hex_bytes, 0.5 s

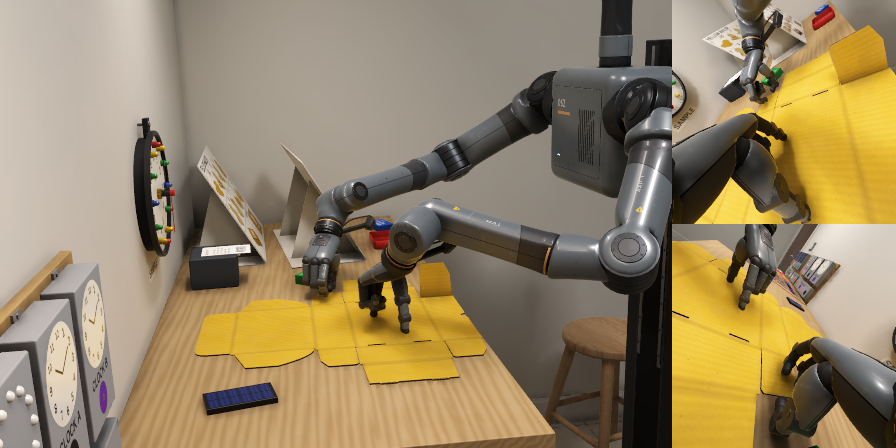R -50 528 1556, -6 99 -15, -34 -16 -93, 18, tips 17 23 107, 26 70 109, 6 44 75, -13 40 67. L 71 515 1357, -1 100 0, 59 1 -81, 63, tips 17 8 122, 28 -100 125, 6 -44 75, -13 -40 67. Base. Camera 1331, -1 23 97, 100 5 0

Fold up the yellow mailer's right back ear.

83F88D7E87A680681FD357FC80E7F88008008008008008008008008008008008008008008007F98008008008008008008008008008008008007FF8007FB
